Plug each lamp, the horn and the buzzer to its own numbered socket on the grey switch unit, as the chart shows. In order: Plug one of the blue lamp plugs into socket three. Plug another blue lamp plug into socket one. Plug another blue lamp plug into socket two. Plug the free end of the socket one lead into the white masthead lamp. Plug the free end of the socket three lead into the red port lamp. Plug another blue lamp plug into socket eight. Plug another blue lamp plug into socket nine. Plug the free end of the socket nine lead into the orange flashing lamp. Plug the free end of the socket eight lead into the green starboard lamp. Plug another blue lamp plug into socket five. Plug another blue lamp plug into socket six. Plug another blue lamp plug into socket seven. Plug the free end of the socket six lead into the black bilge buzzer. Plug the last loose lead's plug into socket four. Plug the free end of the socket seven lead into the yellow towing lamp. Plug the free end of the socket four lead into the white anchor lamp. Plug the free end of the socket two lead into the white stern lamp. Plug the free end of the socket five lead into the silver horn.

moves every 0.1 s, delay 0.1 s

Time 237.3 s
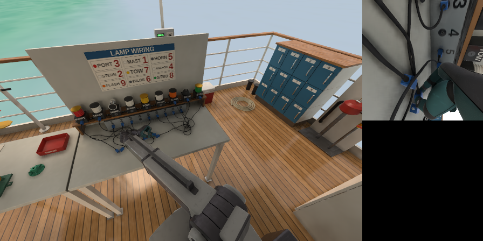C545 R445701419576564511486500599000t515539621i516563622m507533579r492529571l484530561e431661370

R492476504500481500500m500499496r500499496l500500498
R490478504500473500500m500499496r500499496l500501498
R490483503500468499500m500499496r500500496
R490488504500466499500
R490491504500465500500m500500497
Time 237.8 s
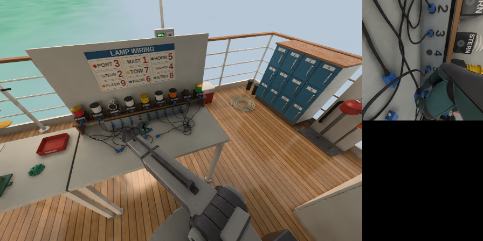C545 R439690422566563541447500585000t515539620i516563622m507532573r492528566l483531557e439651363

R489494504500465501500
R489495504500466501500t506532480m500501498r500501498l501500500
R491497504500469500500
R492498503500472500500
R492499503500474501500
